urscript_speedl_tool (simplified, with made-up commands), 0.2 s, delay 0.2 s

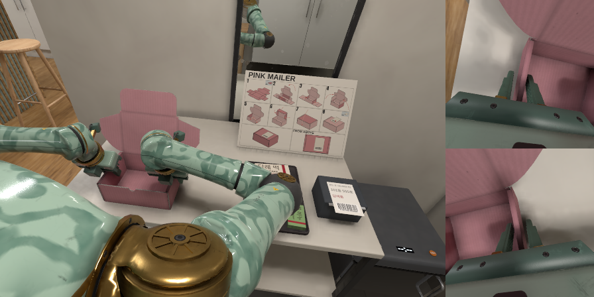R -123 540 511, 5 90 42, 99 0 -12, 26. L -326 543 536, 6 90 43, 99 0 -13, 26. Base. Camera 597, 3 63 78, 100 -5 0

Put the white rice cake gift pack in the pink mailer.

right: speedl(in_tool([0.041, 0.161, -0.070, -0.01, -0.36, -0.01]), a=5)
right: rq_move(195)
left: speedl(in_tool([0.055, -0.070, -0.103, -0.26, -0.14, 0.19]), a=5)
left: rq_move(163)
set_base([0.000, 0.000, 0.00])
